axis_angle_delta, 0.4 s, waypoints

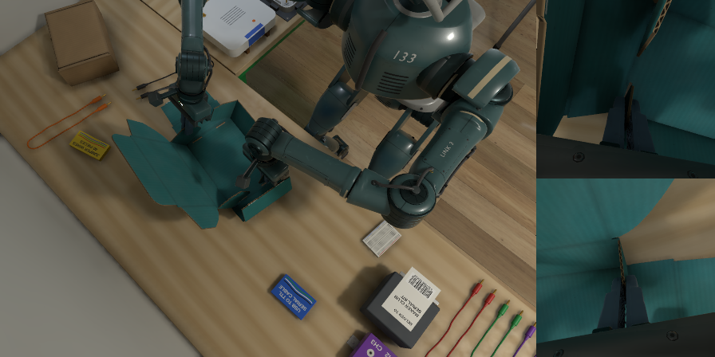R 514 -254 853, 32 -1 -95, -4 -100 0, 4. L 451 -19 834, 1 0 -100, -3 -100 -1, 5. Base. Camera 683 259 1725, -24 -28 -93, -73 69 -2

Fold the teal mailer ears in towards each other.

right position: -1.9 0.4 -2.5; rotation: 0.12 -0.94 0.31 3.1; gripper: 0.4
left position: 1.3 -0.2 -2.6; rotation: -0.03 0.99 0.10 5.6; gripper: 0.4
base: 0.0 0.0 0.0
